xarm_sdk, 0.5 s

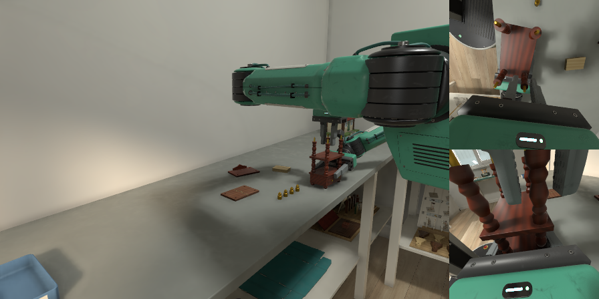R 467 -74 43, -17 95 -27, 98 17 1, 72. L 499 -115 144, 0 0 -100, 98 17 0, 26. Base. Camera -189 743 371, 83 -50 -23, -52 -85 -3
right.set_servo_cartesian([466.8, -73.5, 43.3, 178.9, -74.5, 101.1])
right.set_gripper_position(555)
left.set_servo_cartesian([499.1, -115.3, 144.3, -179.9, -0.2, 99.9])
left.set_gripper_position(202)
base.move(0.0, 0.0, 0.0)

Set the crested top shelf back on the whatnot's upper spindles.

right.set_servo_cartesian([466.4, -73.7, 40.6, 179.7, -75.2, 100.2])
right.set_gripper_position(477)
left.set_servo_cartesian([523.0, -87.9, 200.1, -180.0, -0.2, 100.0])
base.move(0.1, 0.0, 0.0)
